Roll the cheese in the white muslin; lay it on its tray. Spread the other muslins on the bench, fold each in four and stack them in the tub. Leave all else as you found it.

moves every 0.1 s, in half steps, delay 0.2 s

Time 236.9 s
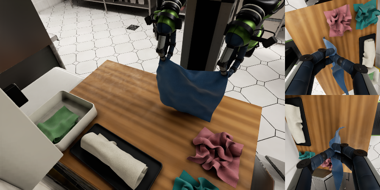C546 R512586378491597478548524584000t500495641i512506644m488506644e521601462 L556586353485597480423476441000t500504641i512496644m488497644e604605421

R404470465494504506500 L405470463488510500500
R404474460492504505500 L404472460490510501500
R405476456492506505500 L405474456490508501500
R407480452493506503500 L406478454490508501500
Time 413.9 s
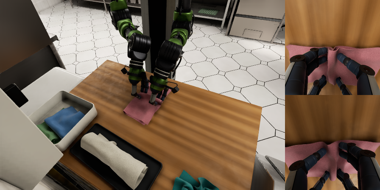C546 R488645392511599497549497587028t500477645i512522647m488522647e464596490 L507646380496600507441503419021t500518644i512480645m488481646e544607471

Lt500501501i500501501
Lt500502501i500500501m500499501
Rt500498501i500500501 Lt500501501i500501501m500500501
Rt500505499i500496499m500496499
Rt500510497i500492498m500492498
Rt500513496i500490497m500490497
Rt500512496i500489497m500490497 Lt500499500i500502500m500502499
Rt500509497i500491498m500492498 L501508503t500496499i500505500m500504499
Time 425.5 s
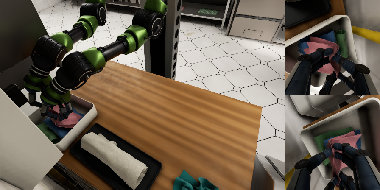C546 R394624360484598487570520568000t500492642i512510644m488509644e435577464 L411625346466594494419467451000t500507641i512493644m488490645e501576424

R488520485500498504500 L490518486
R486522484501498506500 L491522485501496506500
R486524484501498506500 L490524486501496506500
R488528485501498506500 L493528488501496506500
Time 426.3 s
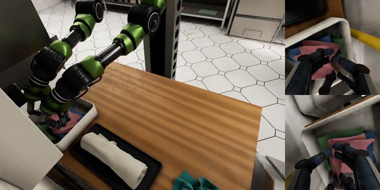C546 R391632355480597488568523570000t500492642i512510644m488509644e433571459 L407632341462592493422464448000t500507641i512493644m488490645e497569420

R497508501
R501504503
hold
hold
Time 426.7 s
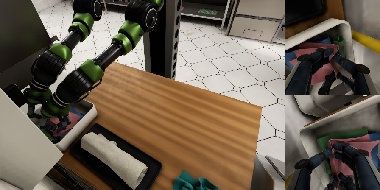C546 R390634354479597488567523570000t500492642i512510644m488509644e433568457 L406635340461592493423463447000t500507641i512493644m488490645e495564417

hold
R503490509 L505486510498500499500
R507480514498502496500 L509476515498502496500
R514464523497502493500 L516464522497504493500
R519452529497504491500 L520450527500506493500
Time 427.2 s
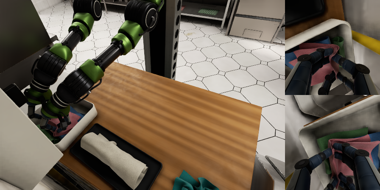C546 R390634354479597488567524570000t500492642i512510644m488508644e433568457 L407635340461592492423463447000t500507641i512493644m488490645e495564417

R525442535499506494500 L527442532503508495500
R530438538501512498500 L531438534506510502500
R529442536506520509500 L530442531511512512500
R528448530508528517500 L528448527518512524500
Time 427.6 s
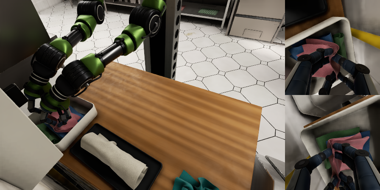C546 R392628358482597487569522569000t500492642i512510644m488509644e434575462 L409628343464593493421466450000t500507641i512493644m488490645e499572422

R528454527510534525500 L527454524523514531500
R528456530512532529500 L530458527522512533500
R533456538514516526500 L535454534516510527500
R536456547517498518500 L540454545
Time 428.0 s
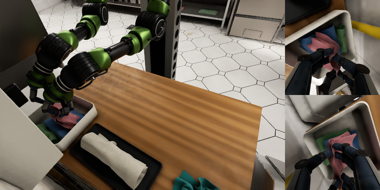C546 R397620363475596492576525560000t500492642i512510644m488509644e438577463 L413620348456590502421462452000t500507641i512493644m488490645e505578424

R541460555520482510500 L544456554t500482491
R544466561520474506500 L545462560501500503500
R544476564514478500500 L548474562498498499500
R548486566507486497500 L550484563499498494500t500482490i500514493m500518492
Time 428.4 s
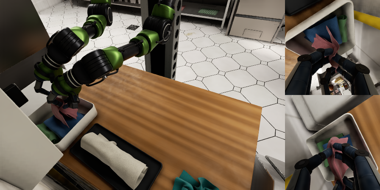C546 R402613369464593500575529559000t500492642i512510644m488508644e444579465 L418614354446584510423457452000t500507641i512494644m488490645e511585428

R551494566497496491500 L553492562498498489500
R551498566489500484500 L554494563495498482500i500515493
R551498566485504479500 L554494563492498478500m500518491
R552500567486502477500 L553496565491498477500
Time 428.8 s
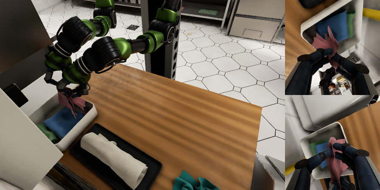C546 R409610378464593501569526567000t500492642i512510644m488508644e447586473 L425611364448585508423458452000t500506642i512493644m488490646e517592436

R553504565487500475500 L554502563492496476500
R555510562489494476500 L557508560493494477500
R554516556492490476500 L555514555493494477500
R550518549495486478500 L551518550492494478500
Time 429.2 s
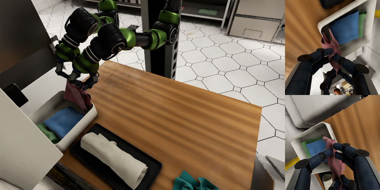C546 R418610388475597494573523565000t500492642i512510644m488508644e448593483 L434610373458591503420465452000t500506642i512493644m488490646e520597444

R541518540496486481500 L541518540493494481500
R532516532498488484500 L531514529495494485500
L519510519
R510504511499496494500
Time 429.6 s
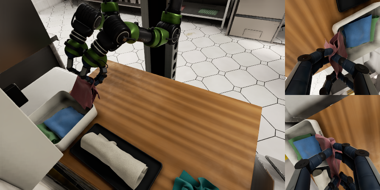C546 R426613396487599490571516568000t500492642i512510644m488508644e448598492 L442613381469595498418472451000t500506642i512493644m488490646e524601451

hold
R503500502 L503500502
hold
hold
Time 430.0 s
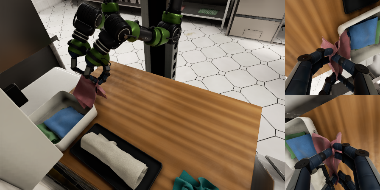C546 R428614398492599489570514570000t500492642i512510644m488508644e448599495 L444614383473596497417475449000t500506642i512493644m488490646e525601453

hold
hold
hold
R501500503
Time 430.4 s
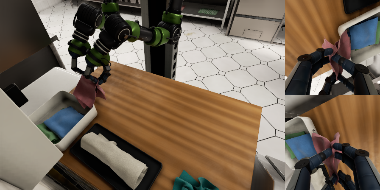C546 R428614398492599489570514570000t500492642i512510644m488508644e448600495 L445615383473596497417475449000t500506642i512493644m488490646e525601453

hold
hold
hold
hold
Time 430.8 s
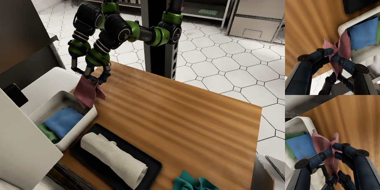C546 R428615398492599489570514571000t500492642i512510644m488508644e448600495 L444615383473596497417475449000t500506642i512493644m488490646e525601453

hold
hold
hold
R504498505 L506498506
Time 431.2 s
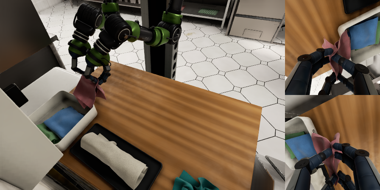C546 R428615398492599489570514571000t500492642i512510644m488508644e448600495 L444615383473596497417475449000t500506642i512493644m488490646e525601453

R506498509 L508498510
R514498516500498500500 L514498516498502499500
R518498521 L518498521
R522498526498498499500 L523496524
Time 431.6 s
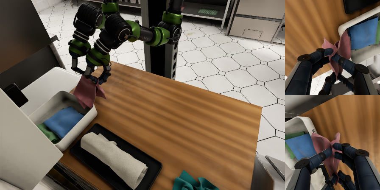C546 R429615399492599489570514571000t500492642i512510644m488508644e449600495 L445615384473596497417475449000t500506642i512493644m488490646e526602454

R522498528 L525498528499502497500
R524498530 L525498528
R523498527499498497500 L523498527
R519498522 L519498522498502499500
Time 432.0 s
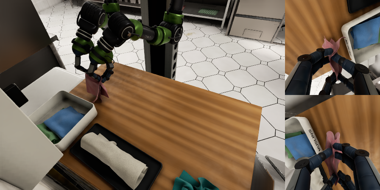C546 R432614402492599488569514571000t500492642i512510644m488508644e449601498 L448614387473596497417475450000t500506642i512493644m488490646e528603457

R515498517 L515498517
L510498511
hold
hold
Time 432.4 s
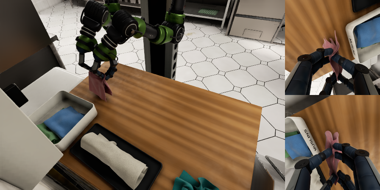C546 R435614405493599488568513572000t500492642i512510644m488508644e450602501 L451614390474597496416476451000t500506642i512493644m488490646e530604459

hold
hold
hold
hold
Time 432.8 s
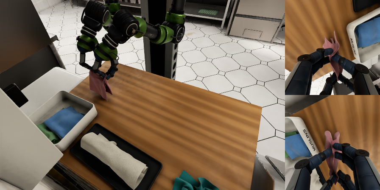C546 R435614406494599488568513572000t500492642i512510644m488508644e450602501 L451614391474597496416476451000t500506642i512493644m488490646e531604460

hold
hold
hold
hold
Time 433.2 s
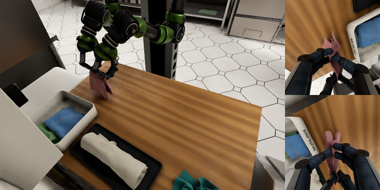C546 R435614406494599488568513572000t500492642i512510644m488508644e450602501 L451614391474597496416476451000t500506642i512493644m488490646e531604460

hold
hold
hold
R497500498499500502500 L497498498
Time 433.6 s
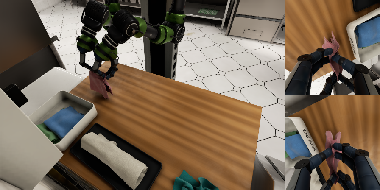C546 R435614406494599488568513572000t500492642i512510644m488508644e450602501 L451614391474597496416476451000t500506642i512493644m488490646e531604460

R491500492499502502500 L491498492
R482500484 L483500482499500502500
R473500476499504502500 L476502475
R467502470498504503500 L470504469498498503500
